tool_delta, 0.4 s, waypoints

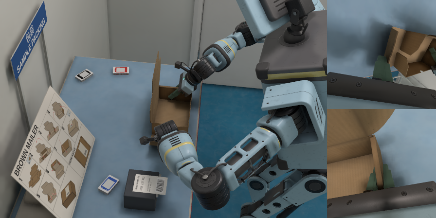R 79 1407 1570, -61 79 7, 11 -1 99, 10. L 58 1372 1238, 4 87 49, 11 -49 87, 0. Base. Camera 1435, 2 69 72, 100 -3 0

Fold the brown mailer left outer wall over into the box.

R492501516500502500499 L502559498510500500501 B500500500
